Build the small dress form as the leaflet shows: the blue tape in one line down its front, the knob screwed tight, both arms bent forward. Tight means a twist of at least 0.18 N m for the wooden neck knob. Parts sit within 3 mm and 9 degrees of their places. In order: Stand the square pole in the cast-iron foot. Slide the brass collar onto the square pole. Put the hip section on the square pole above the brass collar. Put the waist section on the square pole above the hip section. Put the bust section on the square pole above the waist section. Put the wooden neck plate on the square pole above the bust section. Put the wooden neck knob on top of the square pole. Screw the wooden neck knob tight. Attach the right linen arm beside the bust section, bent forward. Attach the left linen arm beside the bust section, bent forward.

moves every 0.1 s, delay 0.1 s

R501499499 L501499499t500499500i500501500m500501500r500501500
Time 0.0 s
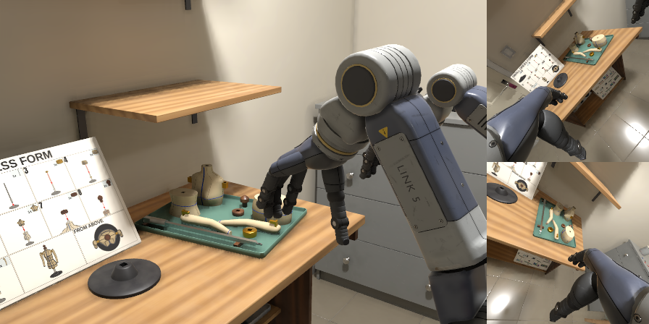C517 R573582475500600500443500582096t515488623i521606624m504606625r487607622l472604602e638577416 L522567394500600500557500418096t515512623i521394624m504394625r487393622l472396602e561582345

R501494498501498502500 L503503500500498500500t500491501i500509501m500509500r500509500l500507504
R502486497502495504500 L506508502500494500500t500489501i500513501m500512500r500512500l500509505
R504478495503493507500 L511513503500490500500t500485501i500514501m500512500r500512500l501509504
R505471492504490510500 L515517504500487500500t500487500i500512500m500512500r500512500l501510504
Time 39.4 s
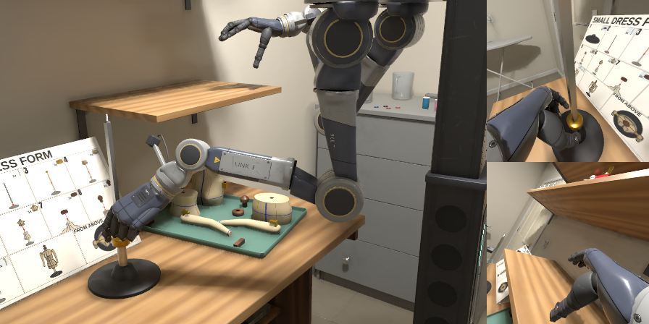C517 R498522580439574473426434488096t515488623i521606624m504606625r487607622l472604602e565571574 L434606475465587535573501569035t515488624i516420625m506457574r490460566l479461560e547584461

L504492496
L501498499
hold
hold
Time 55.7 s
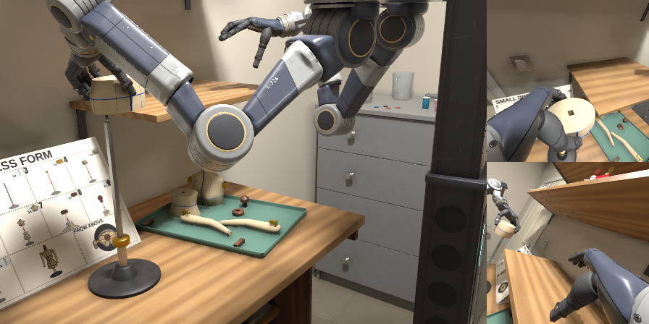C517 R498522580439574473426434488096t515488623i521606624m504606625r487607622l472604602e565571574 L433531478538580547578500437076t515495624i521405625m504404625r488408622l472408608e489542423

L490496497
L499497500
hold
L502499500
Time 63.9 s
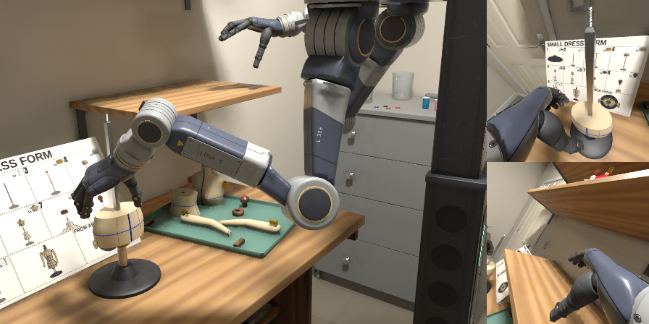C517 R498522580439574473426434488096t515488623i521606624m504606625r487607622l472604602e565571574 L435586466497592539599499511081t515501624i521405625m504405625r488405622l472405607e529579440

L523492513493484497500
L525492514493484497500e504503508
L527493517493484496500
L529495519493484495500
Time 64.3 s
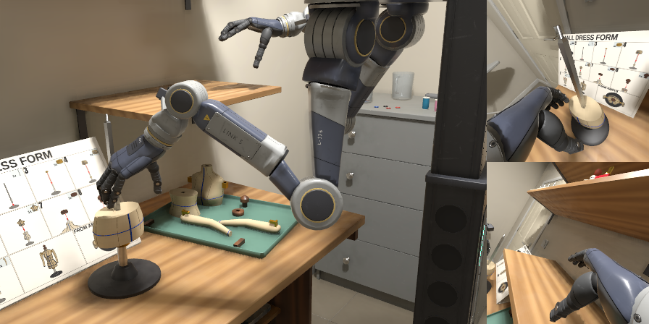C517 R498522580439574473426434488096t515488623i521606624m504606625r487607622l472604602e565571574 L445582472493596528593496536081t515501624i521405625m504405625r488405622l472405607e531581445

L530497521493484495500
L532499523494484495500
L532501523495485495500
L525503519496489496500
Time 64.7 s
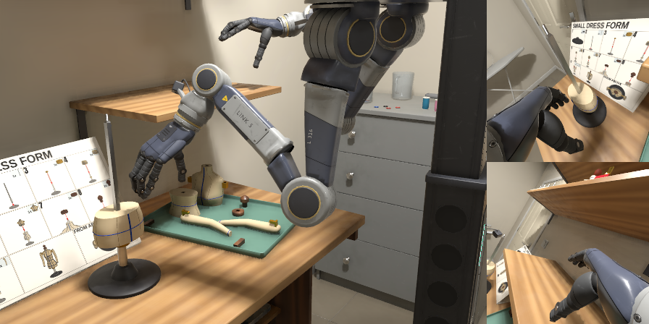C517 R498522580439574473426434488096t515488623i521606624m504606625r487607622l472604602e565571574 L458582482494598518581494558081t515501624i521405625m504405625r488405622l472405607e528581449

L518504514497493498500
L514504511497496499500
L514504510498496500500
L513502512499496501500e505502512
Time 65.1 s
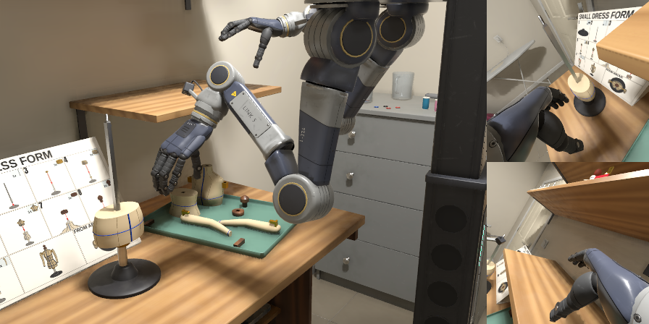C517 R498522580439574473426434488096t515488623i521606624m504606625r487607622l472604602e565571574 L464583487493599514575496566081t515501624i521405625m504405625r488405622l472405607e527581451

L516504514498496501500e516505520
L526511522497496504500e525505517
L534517530497496509500e524504507
L532518532498496510500e515502502
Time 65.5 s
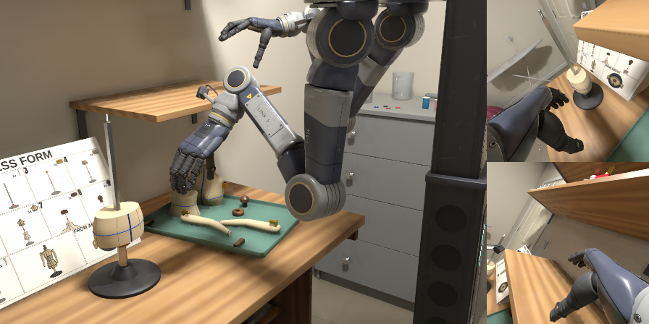C517 R498522580439574473426434488096t515488623i521606624m504606625r487607622l472604602e565571574 L474588497485598509571504570081t515501624i521405625m504405625r488405622l472405607e536583458

L526518530499497508500e507501503
L522521530500498507500e502500506
L521524534502498507500e498500509
L518526537503498507500e493500514
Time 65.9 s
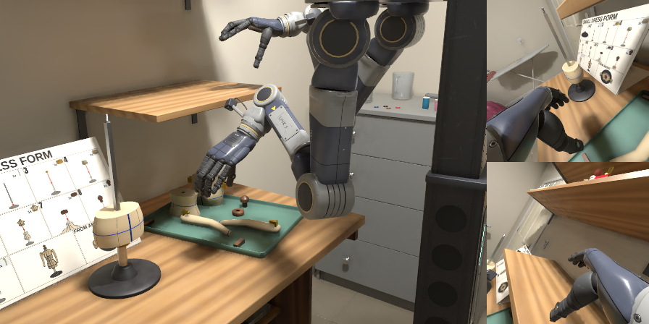C517 R498522580439574473426434488096t515488623i521606624m504606625r487607622l472604602e565571574 L483597512473596508567513573081t515501624i521405625m504405625r488405622l472405607e538583460

L514528540504498506500e485498519
L508528543506497505500
L500527543507497504500
L492525543507497503500
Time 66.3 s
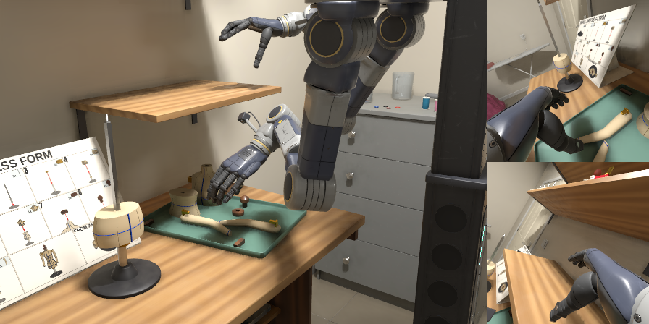C517 R498522580439574473426434488096t515488623i521606624m504606625r487607622l472604602e565571574 L485610531464592512562514577081t515501624i521405625m504405625r488405622l472405607e529582470

L484521543507496502500
L477516542508496501500
L471511540507496500500
L469507535506495500500
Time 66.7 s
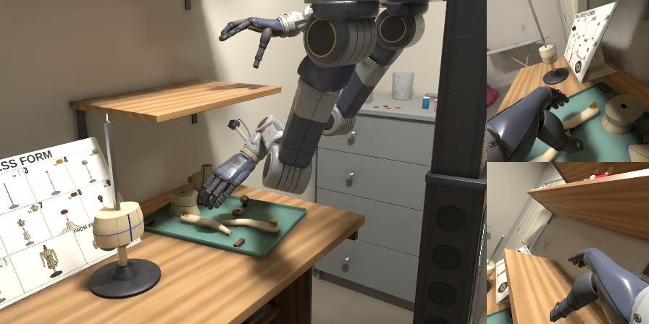C517 R498522581439574473426434488096t515488623i521606624m504606625r487607622l472604602e565571574 L475617550460590519556508582081t515501624i521405625m504405625r488405622l472405607e520576486

L470503529505495500500
L472499525504496499500
L474497521504497499500
L476497518503497499500
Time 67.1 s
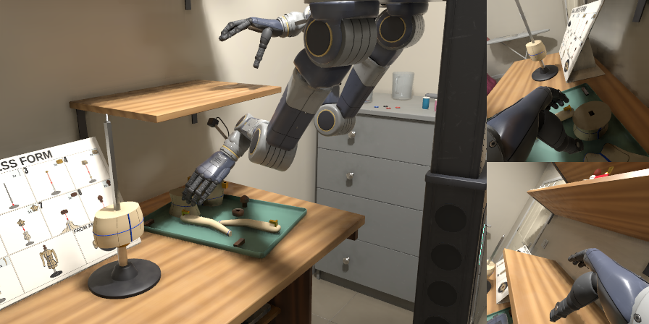C517 R498522581439574473426434488096t515488623i521606624m504606625r487607622l472604602e565571574 L463618560459589521551503586081t515501624i521405625m504405625r488405622l472405607e516569497

L479497515502497499500
L485497511502498499500
hold
L499499499
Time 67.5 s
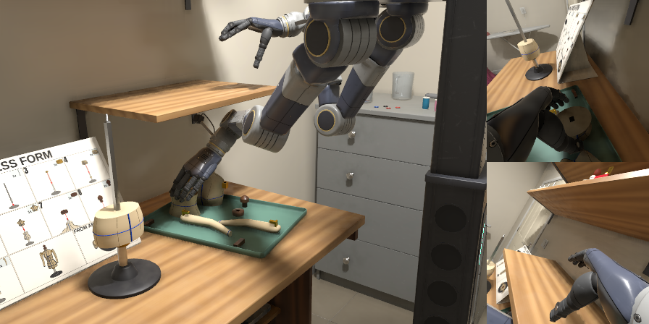C517 R498522581439574473426434488096t515488623i521606624m504606625r487607622l472604602e565571574 L455618567459589522547500588081t515501624i521405625m504405625r488405622l472405607e512560506

L500499498
hold
hold
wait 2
L500499498
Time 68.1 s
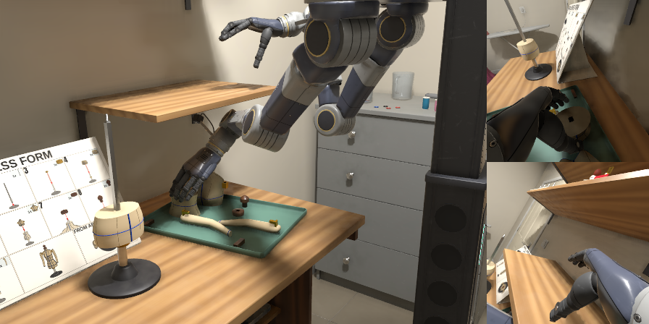C517 R498522581439574473426434488096t515488623i521606624m504606625r487607622l472604602e565571574 L455618567459588522548500588081t515501624i521405625m504405625r488405622l472405607e512560506

L499499497
hold
hold
hold
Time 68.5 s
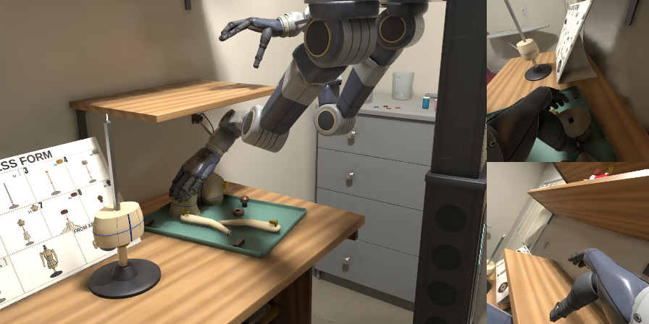C517 R498522580439574473426434488096t515488623i521606624m504606625r487607622l472604602e565571574 L454618566459588522548500588081t515501624i521405625m504405625r488405622l472405607e512560506

L501506498
L501512498
L501513498
L501510499
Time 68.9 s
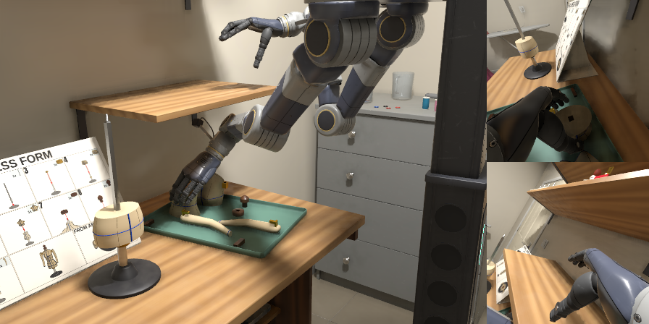C517 R498522581439574473426434488096t515488623i521606624m504606625r487607622l472604602e565571574 L454622566459588522547500588081t515501624i521405625m504405625r488405622l472405607e513560507

L501506499
hold
hold
Lt500496500i500504500m500505500r500504500l500504502
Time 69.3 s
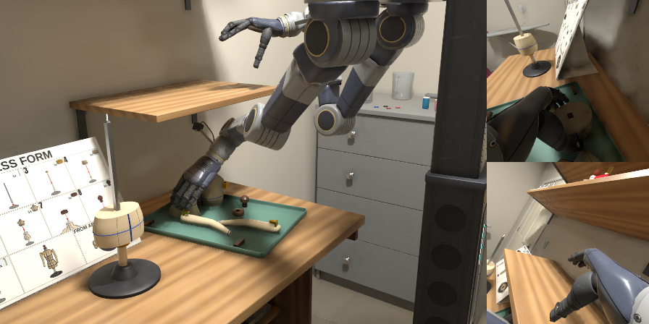C517 R498522581439574473426434488096t515488623i521606624m504606625r487607622l472604602e565571574 L455624566459588522548500588081t515501624i521405625m504405625r488405622l472405607e513560508

Lt500495500i500505500l500505502
Lt500495500m500505500r500505500
Lt500495500i500505500m500505500r500505500l500505501
Lt500495500i500505500m500505500r500505500l500505500
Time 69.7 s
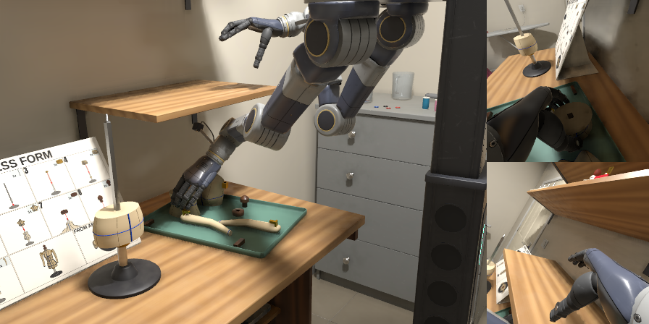C517 R498522581439574473426434488096t515488623i521606624m504606625r487607622l472604602e565571574 L454624566459589522548500588070t515496624i521410625m504411625r488410622l472411609e513560508

Lt500495500i500505500m500505500r500505500l500504500
Lt500496500i500505500m500505500r500505500l500504500
Lt500496500i500505500m500505500r500505500l500505500
Lt500501500i500505500m500505500r500505500
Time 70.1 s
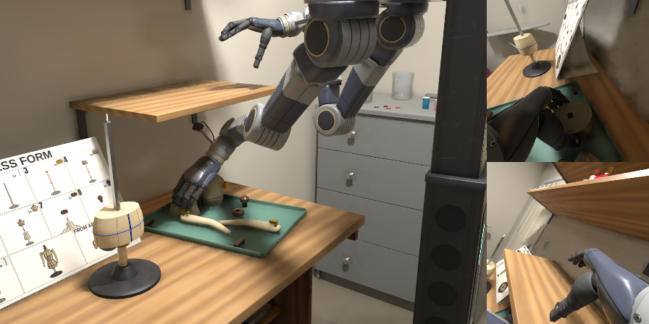C517 R498522581439574473426434488096t515488623i521606624m504606625r487607622l472604602e565571574 L455624566459588522548500588059t515491624i521417625m504417625r488417622l472417609e513560508

Li500505500m500505500r500505500l500504500
Li501500500m500505500r500505500l500505500
Li500499500m500505500r500505500
Lt500496500i500501500m500499500r500504500l500502500
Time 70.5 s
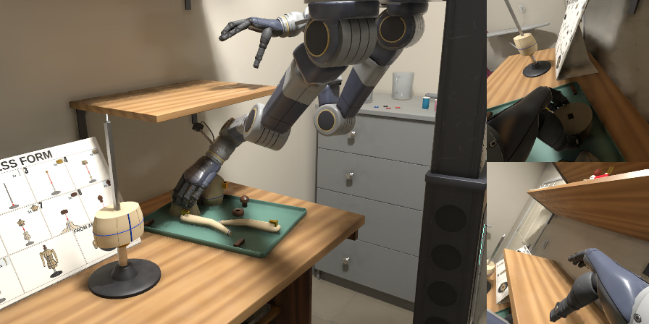C517 R498522580439574473426434488096t515488623i521606624m504606625r487607622l472604602e565571574 L454624566459589522548500588058t515494624i521418625m504422625r488423622l472423609e513560508

Lt500489500i500506500m500501500
Lt501482499i500509499m500502499
Lt501482499i500509499m500505499
Lt501482498i499511498m500507498r500502500l500501500
Li499512499m500508499l500502500
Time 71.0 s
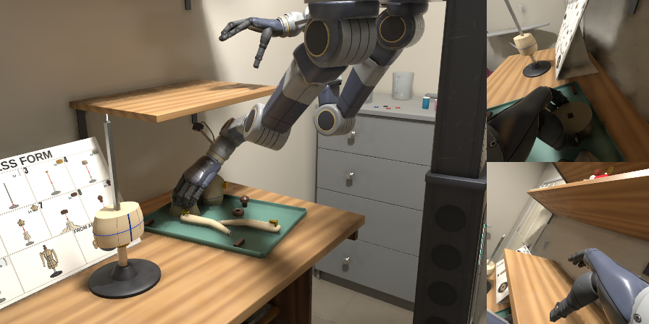C517 R498522581439574473426434488096t515488623i521606624m504606625r487607622l472604602e565571574 L455624566459589522548500588055t515490625i521420625m504421625r488425622l472424609e513560508

Lr500502500
Lt501482498r500503499
hold
hold
L501489499500500501500
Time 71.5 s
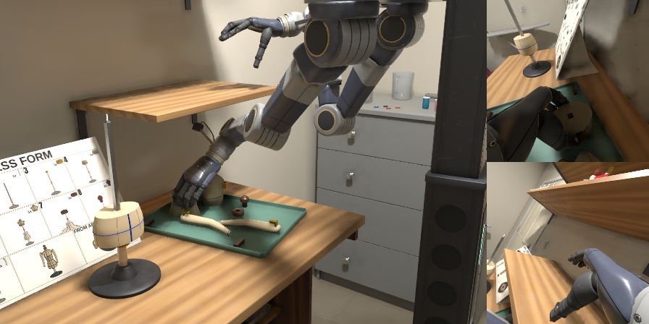C517 R498522581439574473426434488096t515488623i521606624m504606625r487607622l472604602e565571574 L454624566459588522548500588054t515490624i521421626m504422625r488427621l472425609e513560508

L503480499499501502500
L510480497496503504500
L517483495493507507500
L522486492491510508500
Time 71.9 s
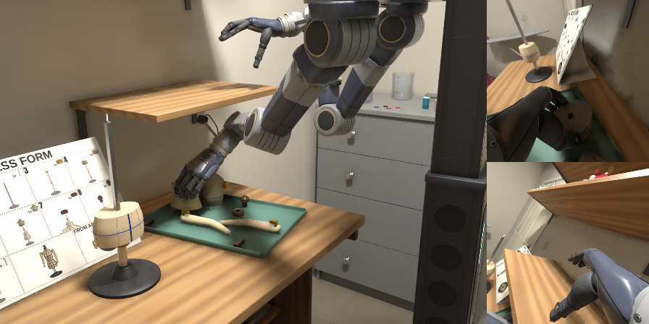C517 R498522581439574473426434488096t515488623i521606624m504606625r487607622l472604602e565571574 L458616565455587519552508585054t515491624i521421626m504422625r488427621l472425609e514563504

L524488487491512508500
L524490480491514506500e501521468
L523491474492516503500t500481498r500501500e501522460
L521491469493516500500
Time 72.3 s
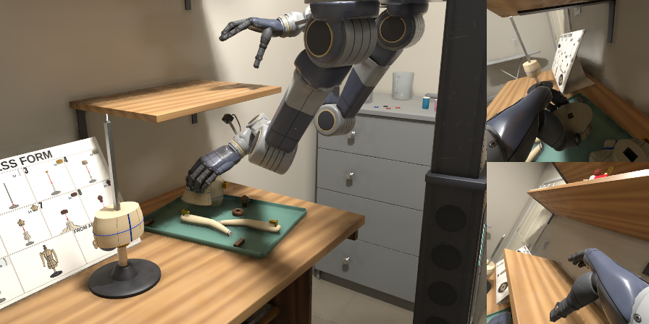C517 R499522581438574473426434488096t515488623i521606624m504606625r487607622l472604602e565571574 L469611558452586518568524570054t515491624i521421626m504422625r488427621l472425609e516572490

L518491465494516497500
L515490462495516495500
L513489461497516494500
L510486461498516493500
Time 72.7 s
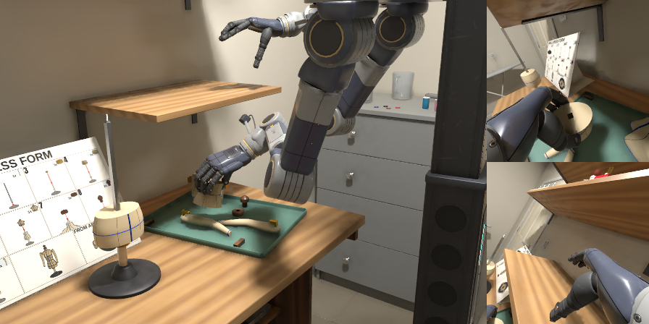C517 R498522580439574473426434488096t515488623i521606624m504606625r487607622l472604602e565571574 L477607542464590522584522549054t515491624i521421626m504422625r487427621l472425609e527582467

L508483462498516493500
L504479462499516493500
L501475461499516492500
L498471460500516492500
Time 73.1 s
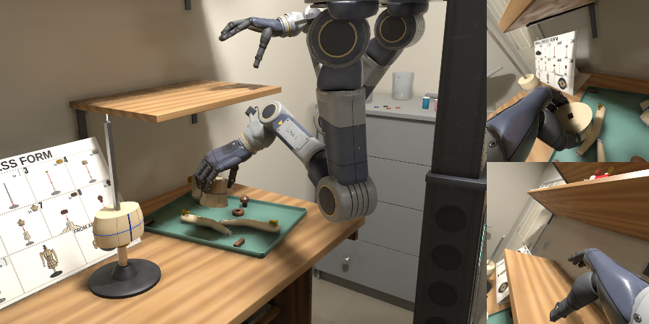C517 R499522580439574473426434488096t515488623i521606624m504606625r487607622l472604602e565571574 L480598525482594528596511526054t515491624i521421626m504422625r487427621l472425609e554583456

L495467461500516493500
L492463464500515494500
L490460468500514494500
L487457472501514495500
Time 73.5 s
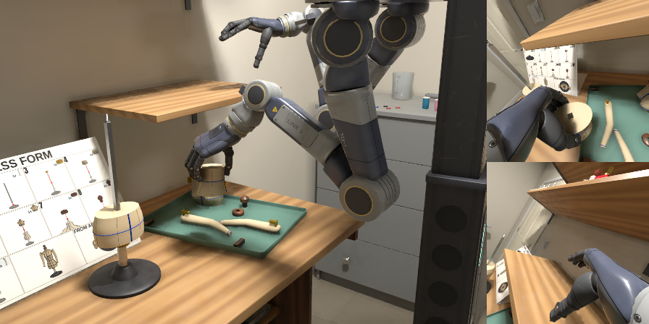C517 R498522580438574473426434488096t515488623i521606624m504606625r487607622l472604602e565571574 L478583510498595531600501504054t515491624i521421626m504422625r487427621l472425609e556583458

L486456475501513496500
L484455477500512496500
L483455480500512497500
L483459484501510498500e429481487
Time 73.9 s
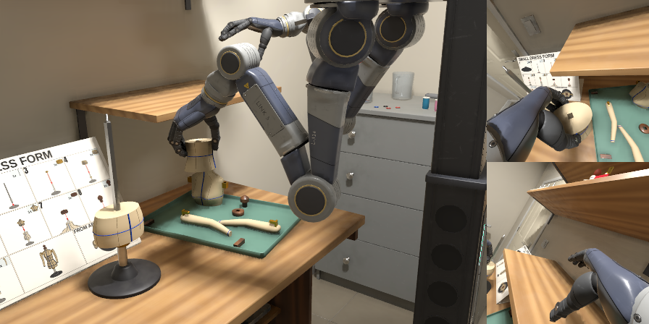C517 R498522580439574473426434488096t515488623i521606624m504606625r487607622l472604602e565571574 L471563500509594532599496485054t515491624i521421626m504422625r487427621l472425609e525581459

L484465488501508499500e439474468
L484467488500507499500e448469458
L481464486501508499500e453463462
L476459487502510499500e457458466
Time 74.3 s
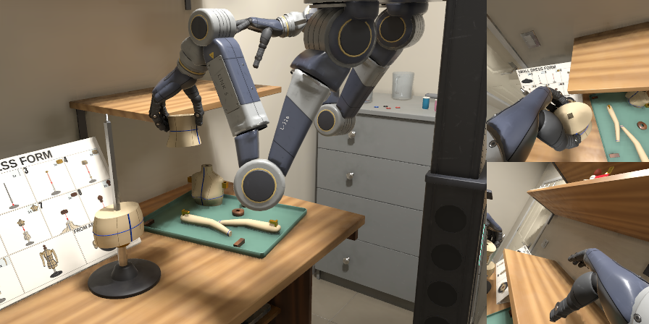C517 R498522580438574473426434488096t515488623i521606624m504606625r487607622l472604602e565571574 L463548494514594531596495473054t515491624i521421626m504422625r487427621l472425609e502568443

L471459487502511499500e465455465
L468461487503512500500e474454464
L464466485504512500500e483456465
L461473483505512500500e489459469
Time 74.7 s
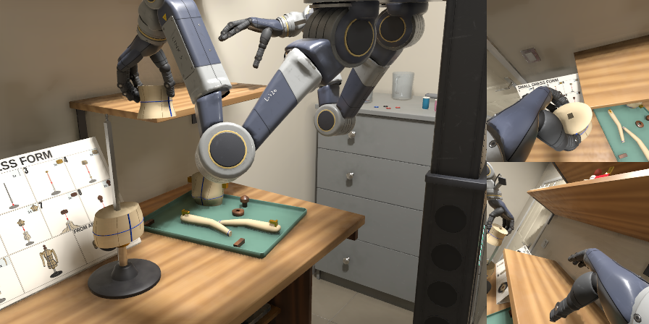C517 R498522580439574473426434488096t515488623i521606624m504606625r487607622l472604602e565571574 L449531487521593532590495456054t515491624i521421626m504422625r487427621l472425609e490547427

L459483481506512500500e493469480
L460492481507512499500e492480495
L467498485506510499500e492488503
L478502490504507500500
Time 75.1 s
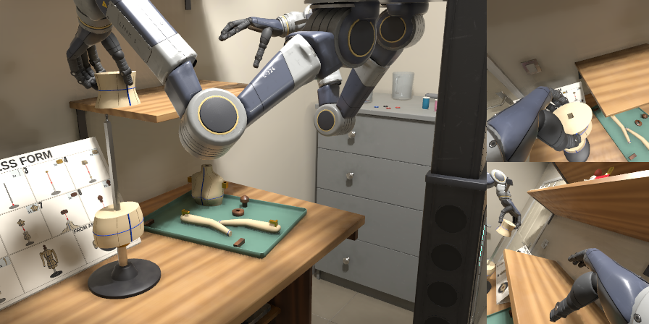C517 R498522580439574473426434488096t515488623i521606624m504606625r487607622l472604602e565571574 L432527478528589536580498440054t515491624i521421626m504422625r487427621l472425609e487537422

L491501495502503500500
L500499499
hold
hold
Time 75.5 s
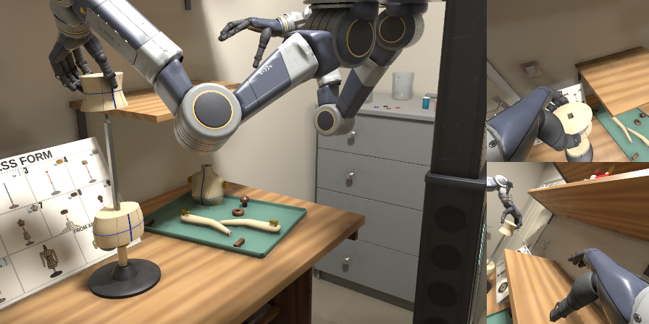C517 R498522580439574473426434488096t515488623i521606624m504606625r487607622l472604602e565571574 L430527477529588536579500438054t515491624i521421626m504422625r487427621l472425609e486536422

hold
hold
hold
hold
L503499502
